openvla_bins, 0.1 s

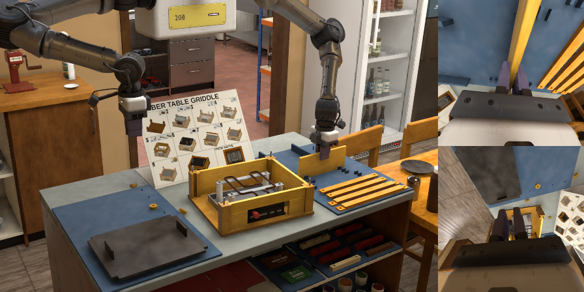R -231 -41 1434, 0 93 38, -42 -34 84, 13. L 375 33 1913, 0 92 39, 51 33 -79, 10. Base. Camera 846, 0 -92 -38

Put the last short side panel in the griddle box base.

128 128 128 128 128 128 34 128 123 126 128 128 128 0 128 128 128
